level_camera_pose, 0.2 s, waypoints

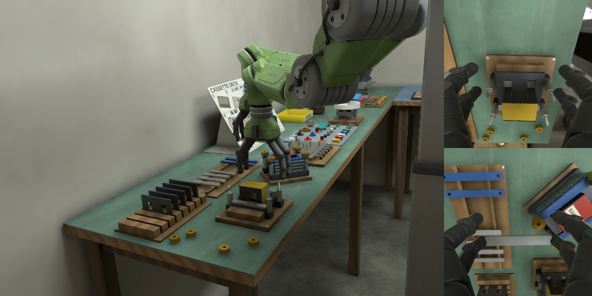R 86 335 1241, 0 100 0, 87 0 -50, 90, tips 18 -53 146, 18 53 146, -18 54 146, -18 -54 146. L 88 367 1011, -1 100 0, 86 1 -50, 106, tips 18 61 147, 18 -61 147, -18 -61 147, -18 61 147. Base. Camera 464, -2 28 96, 100 7 0
R522584560500600500587500450090t500500500i500500500m500500500r500500500 L522592503499600500586501450106t500500500i500500500m500500500r500500500 B500500500

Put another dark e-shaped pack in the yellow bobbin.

R522584560500600500587500450091t500501500m500490501r500510501 L516587501500600500581500442106
